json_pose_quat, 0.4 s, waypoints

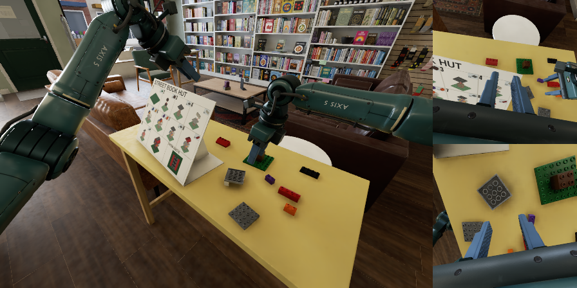R 548 -108 130, 11 17 -98, 79 -62 -2, 45. L 640 84 341, 50 -50 -71, -72 -70 -1, 22. Base. Camera 118 2 452, 84 2 -55, 3 -100 0
{"right": {"position": [0.548, -0.108, 0.130], "rotation": [0.051, -0.895, -0.435, -0.085], "gripper": 0.045}, "left": {"position": [0.640, 0.084, 0.341], "rotation": [0.144, 0.850, -0.361, 0.355], "gripper": 0.022}, "base": [0.000, 0.000, 0.000]}

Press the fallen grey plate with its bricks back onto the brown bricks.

{"right": {"position": [0.542, -0.091, 0.125], "rotation": [0.028, -0.783, -0.621, -0.021]}, "left": {"position": [0.640, 0.085, 0.341]}}
